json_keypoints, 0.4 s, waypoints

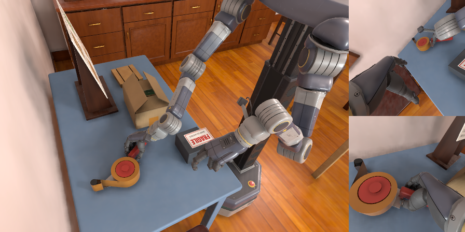R 641 -1 24, 34 22 -91, 53 -85 0, 29, tips 15 23 125, 21 67 126, 4 68 126, -13 71 121, -27 72 109. L 458 263 233, 0 0 -100, -97 26 0, 96, tips 16 13 123, 24 -106 124, 6 -106 125, -10 -40 66, -21 -39 59. Base. Camera 772 525 825, -36 -60 -72, -89 45 7
{"right": {"points": [600.3, -27.5, 133.7, 628.3, 19.4, 24.1, 654.5, -22.1, 24.0], "thumb": [15.4, 23.4, 124.7], "index": [20.7, 66.6, 126.0], "middle": [4.2, 68.4, 125.7], "ring": [-12.7, 70.8, 121.3], "little": [-27.4, 72.5, 109.3]}, "left": {"points": [458.5, 262.6, 353.2, 402.4, 277.7, 233.2, 514.4, 247.5, 233.1], "thumb": [15.5, 12.6, 122.7], "index": [23.6, -105.7, 124.3], "middle": [6.3, -106.1, 125.0], "ring": [-10.1, -40.1, 65.9], "little": [-21.1, -39.4, 59.3]}, "base": [0.0, 0.0, 0.000]}

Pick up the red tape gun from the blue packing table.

{"right": {"points": [600.2, -27.6, 133.7, 631.9, 13.5, 24.1, 650.7, -16.3, 24.0], "thumb": [15.5, 31.2, 124.7], "index": [20.7, 61.9, 126.1], "middle": [4.2, 58.7, 125.8], "ring": [-12.6, 63.7, 121.3], "little": [-27.5, 64.6, 109.3]}, "left": {"points": [458.6, 262.4, 353.2, 402.4, 277.6, 233.4, 514.4, 247.4, 233.1], "thumb": [15.5, 12.5, 122.7], "index": [23.6, -105.5, 124.4], "middle": [6.2, -106.1, 124.9], "ring": [-10.2, -40.1, 65.8], "little": [-21.4, -39.4, 58.7]}}
